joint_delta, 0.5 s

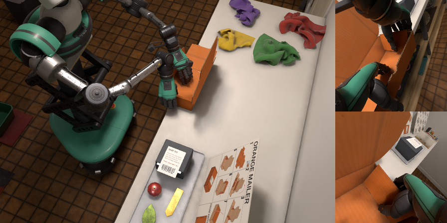R joints 80 17 -81 82 46 -105 134, 562 -52 828, 8 19 -98, 33 -93 -16, 44, tips 27 11 124, 21 69 125, 4 71 125, -12 68 121, -27 70 110. L joints 43 33 -39 106 42 -77 6, 526 103 820, -2 7 -100, -80 59 6, 96, tips 16 7 123, 21 -106 124, 4 -107 125, -12 -107 122, -28 -104 102. Torso joints 215. Base. Camera 818 -864 2073, -18 51 -84, 94 34 0

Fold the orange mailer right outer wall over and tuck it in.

R489523511515507516496486t489516499i500498500m500499500r500500500l500500500 L509487487468501483497499t500500500i500500500m498504503l500500500 B500500500
